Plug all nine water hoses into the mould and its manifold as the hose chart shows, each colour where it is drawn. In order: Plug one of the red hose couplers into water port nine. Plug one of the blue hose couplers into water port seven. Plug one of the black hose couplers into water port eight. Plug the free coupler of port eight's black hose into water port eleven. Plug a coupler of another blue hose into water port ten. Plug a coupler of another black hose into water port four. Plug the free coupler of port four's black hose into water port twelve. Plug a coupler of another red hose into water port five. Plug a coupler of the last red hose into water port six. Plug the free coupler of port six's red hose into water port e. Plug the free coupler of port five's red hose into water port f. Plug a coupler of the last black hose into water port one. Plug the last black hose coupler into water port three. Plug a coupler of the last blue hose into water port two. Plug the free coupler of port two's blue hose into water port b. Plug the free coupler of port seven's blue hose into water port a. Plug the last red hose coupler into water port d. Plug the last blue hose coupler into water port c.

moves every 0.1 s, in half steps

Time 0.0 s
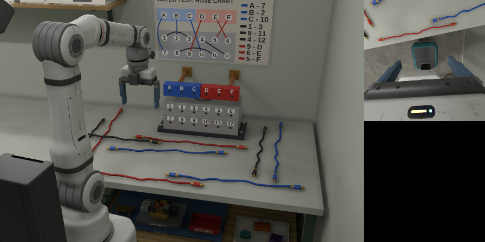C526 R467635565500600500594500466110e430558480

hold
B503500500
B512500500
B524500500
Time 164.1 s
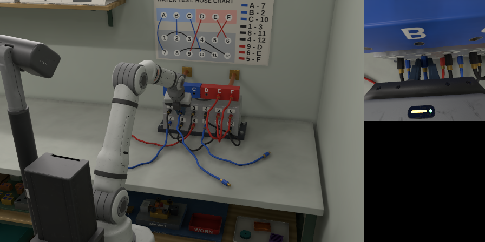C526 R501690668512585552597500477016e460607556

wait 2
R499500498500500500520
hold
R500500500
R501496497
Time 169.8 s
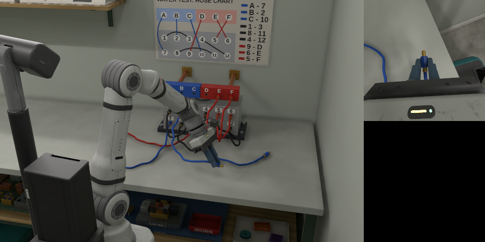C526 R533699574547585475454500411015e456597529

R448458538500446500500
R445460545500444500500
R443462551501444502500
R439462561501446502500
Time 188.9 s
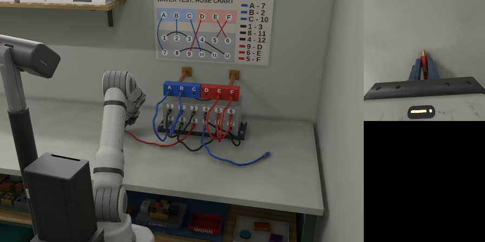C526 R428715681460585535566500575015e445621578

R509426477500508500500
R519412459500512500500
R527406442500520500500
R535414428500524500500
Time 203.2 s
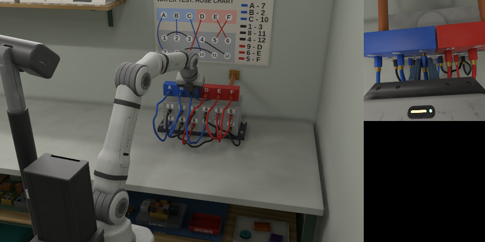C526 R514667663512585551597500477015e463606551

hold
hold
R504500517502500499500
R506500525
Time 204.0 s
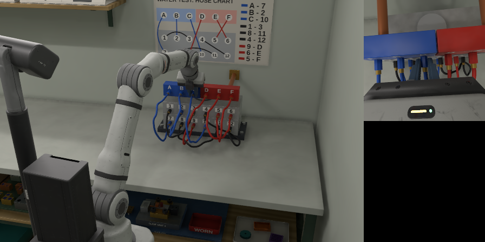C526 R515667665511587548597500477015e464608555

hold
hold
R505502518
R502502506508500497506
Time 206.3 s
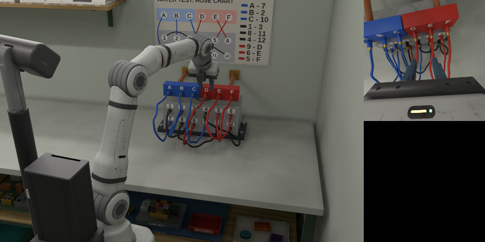C526 R528648636515588545594500467036e461599535

R548448412492510503500
R544454417494508502500
R536462427496506500500
R525474446
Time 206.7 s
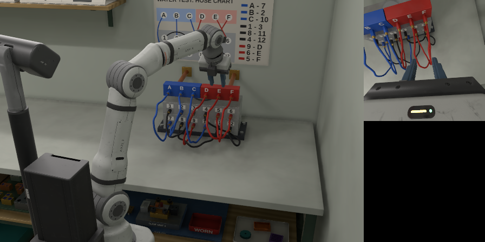C526 R538636616517590539592500461036e461598529

R516486466
R506494484
hold
R500500500
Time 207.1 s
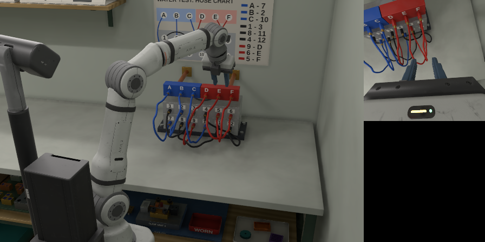C526 R540634611517591539592500460036e461598527

hold
hold
hold
hold
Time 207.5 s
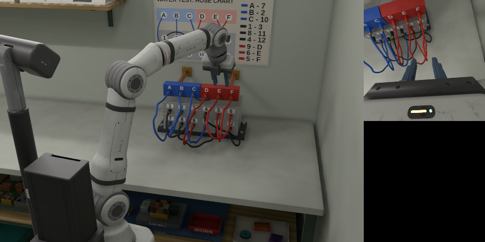C526 R540634611517591539592500460036e461598527

hold
hold
hold
hold
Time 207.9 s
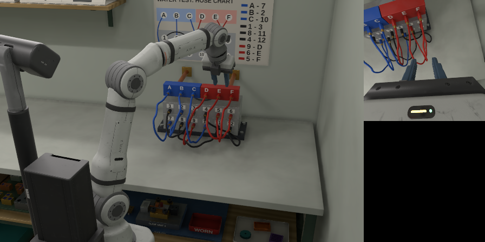C526 R540634611517591539592500460036e461598527

done
